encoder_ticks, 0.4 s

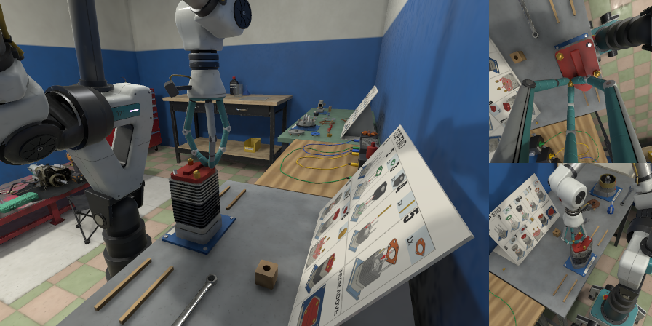R joints 151 22 -118 119 -45 69 127, 326 13 186, 0 -1 -100, -62 78 0, 5, tips 0 -9 198, 8 4 198, -7 5 198. Torso joints 260. Camera 612 -451 392, -37 86 -36, 92 39 -2
3770,2300,707,3407,1537,2832,3492,5,0,-9,198,8,4,198,-7,5,198,260

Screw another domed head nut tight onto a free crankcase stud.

3724,2316,765,3397,1504,2877,3295,3,0,-9,198,9,4,198,-8,5,198,260
